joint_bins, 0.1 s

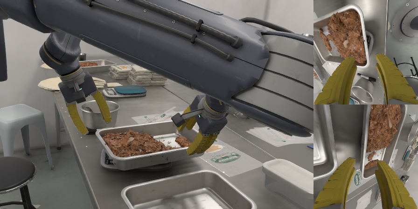R joints 48 70 -71 114 -106 51 -136, 494 -301 878, 23 55 -80, 31 74 60, 56. L joints 107 -15 -138 133 -158 68 34, 353 -61 884, 35 -16 -92, -84 38 -39, 55. Camera -180 -767 1243, 71 63 -31, 67 -74 5

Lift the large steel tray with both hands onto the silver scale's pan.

136 129 128 133 122 143 132 170 131 136 139 130 143 128 114 169
